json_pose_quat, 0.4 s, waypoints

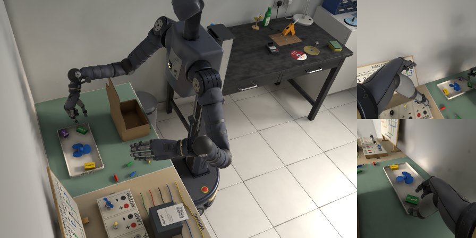R 576 -100 73, -25 42 -87, 79 61 6, 32, tips 15 14 124, 15 79 125, 6 44 75, -10 40 66, -22 39 60. L 421 422 363, 39 -57 -72, -88 0 -47, 96, tips 15 12 123, 21 -106 124, 4 -106 125, -13 -107 122, -28 -104 102. Base. Camera 720 1185 1366, -34 -61 -71, -91 41 8
{"right": {"position": [0.576, -0.100, 0.073], "rotation": [0.212, -0.421, -0.871, -0.140], "gripper": 0.032, "thumb": [0.015, 0.014, 0.124], "index": [0.015, 0.079, 0.125], "middle": [0.006, 0.044, 0.075], "ring": [-0.010, 0.040, 0.066], "little": [-0.022, 0.039, 0.060]}, "left": {"position": [0.421, 0.422, 0.363], "rotation": [0.042, 0.603, -0.706, 0.370], "gripper": 0.096, "thumb": [0.015, 0.012, 0.123], "index": [0.021, -0.106, 0.124], "middle": [0.004, -0.106, 0.125], "ring": [-0.013, -0.107, 0.122], "little": [-0.028, -0.104, 0.102]}, "base": [0.000, 0.000, 0.000]}

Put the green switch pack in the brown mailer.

{"right": {"position": [0.587, -0.078, 0.059], "rotation": [0.207, -0.416, -0.877, -0.124], "index": [0.015, 0.079, 0.126], "middle": [0.006, 0.043, 0.074], "little": [-0.021, 0.039, 0.060]}, "left": {"position": [0.421, 0.422, 0.364]}}
